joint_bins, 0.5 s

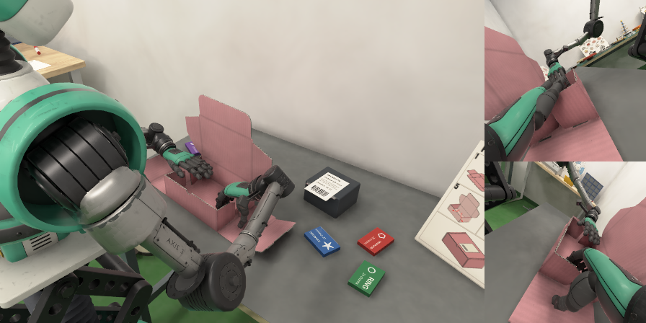R joints 22 25 -25 84 75 -81 -71, 419 -100 803, -10 16 -98, 1 99 16, 61, tips 15 8 124, 21 84 126, 4 84 125, -13 84 122, -28 87 109. L joints 33 34 -47 63 124 -70 -97, 429 101 791, -12 -56 -82, -8 83 -55, 29, tips 56 -104 75, 26 -143 97, 4 -153 102, -18 -145 98, -40 -122 86. Torso joints 315. Base. Camera -119 -643 1510, 61 56 -56, 68 -73 0

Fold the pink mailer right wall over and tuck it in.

127 135 134 153 129 124 143 166 128 130 129 128 128 128 128 128 128 128 128 128 128 128 128 128 128 128 128 128 128 128 79 128 128 128 128 128 128 128 128 128 128 128 128 128 126 127 128 128 128 128
